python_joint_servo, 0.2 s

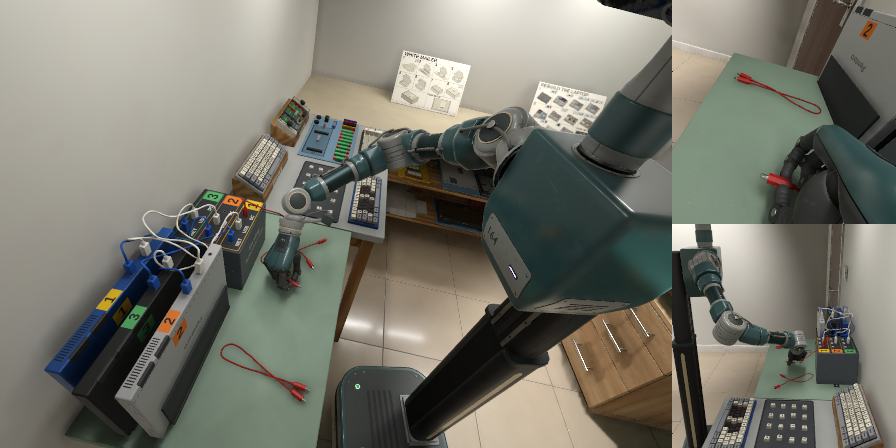R joints 28 55 -55 90 104 -50 -49, 427 -160 22, -25 22 -94, 49 87 8, 0, tips 18 34 106, 19 55 108, 6 43 65, -10 40 58, -22 41 52. Torso joints 792. Base. Camera 440 328 716, -14 -72 -68, -99 4 16
arm.servo_j([0.482, 0.952, -0.965, 1.566, 1.808, -0.868, -0.860])
arm.gripper.move(0.000)
arm.move_thumb(0.018, 0.034, 0.106)
arm.move_index(0.019, 0.055, 0.108)
arm.move_middle(0.006, 0.043, 0.065)
arm.move_ring(-0.010, 0.040, 0.058)
arm.move_little(-0.022, 0.041, 0.052)
torso.move(0.792)
base.move(0.000, 0.000, 0.000)

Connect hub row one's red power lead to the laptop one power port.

arm.servo_j([0.507, 1.021, -0.958, 1.715, 1.706, -0.821, -0.788])
arm.move_thumb(0.019, 0.040, 0.104)
arm.move_index(0.020, 0.050, 0.106)
arm.move_middle(0.006, 0.044, 0.063)
arm.move_ring(-0.010, 0.041, 0.057)
arm.move_little(-0.021, 0.041, 0.051)
